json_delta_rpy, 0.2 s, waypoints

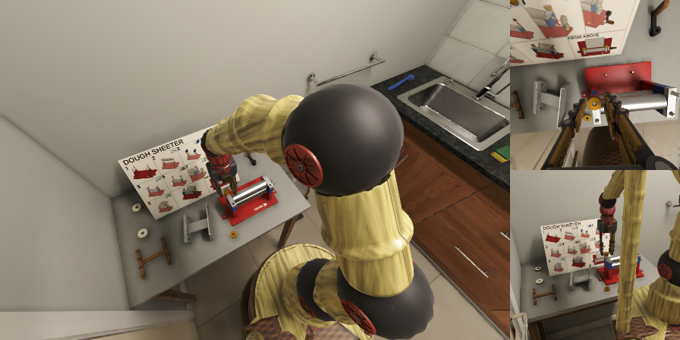R 446 156 1028, 0 0 -100, 14 -99 0, 38. Base. Camera 44 171 1732, 54 -18 -82, -31 -95 0

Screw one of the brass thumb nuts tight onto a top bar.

{"arm": {"position": {"x": 0.5, "y": 0.4, "z": -0.2}, "rotation": {"roll": -0.1, "pitch": 0.1, "yaw": 0.1}, "grip": 0.17}}
